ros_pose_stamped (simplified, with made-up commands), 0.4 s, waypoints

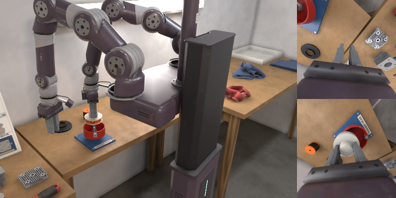R 378 52 928, -1 -1 -100, -77 63 0, 41. L 389 266 935, -1 -1 -100, -24 97 0, 20. Base. Camera -506 846 1558, 53 -74 -43, -80 -59 4
right_pose: {position: {x: 0.3775, y: 0.0523, z: 0.9284}, orientation: {x: 0.428, y: -0.904, z: 0.001, w: 0.007}}
right_gripper: {position: 0.0415}
left_pose: {position: {x: 0.3893, y: 0.2661, z: 0.9350}, orientation: {x: 0.120, y: -0.993, z: 0.003, w: 0.004}}
left_gripper: {position: 0.0198}
base: {forward: 0.0000, left: 0.0000, turn_left: 0.000}

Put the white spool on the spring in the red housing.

right_pose: {position: {x: 0.3534, y: 0.0719, z: 0.9113}, orientation: {x: 0.428, y: -0.904, z: 0.000, w: 0.007}}
right_gripper: {position: 0.0390}
left_pose: {position: {x: 0.3896, y: 0.2665, z: 0.9351}, orientation: {x: 0.120, y: -0.993, z: 0.003, w: 0.004}}
